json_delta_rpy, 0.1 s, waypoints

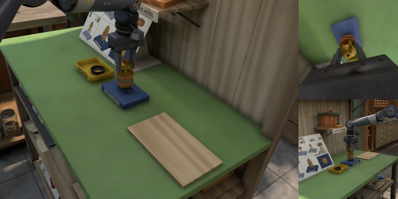R 670 46 978, 0 0 -100, -98 22 0, 43. Base. Camera 63 -524 1436, 65 49 -58, 64 -77 7

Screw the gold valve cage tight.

{"arm": {"position": {"x": 0.1, "y": -1.4, "z": 0.9}, "rotation": {"roll": 0.0, "pitch": 0.1, "yaw": -2.4}, "grip": 0.30}, "base": {"forward": -0.1, "left": 0.1, "turn_left": 0.0}}
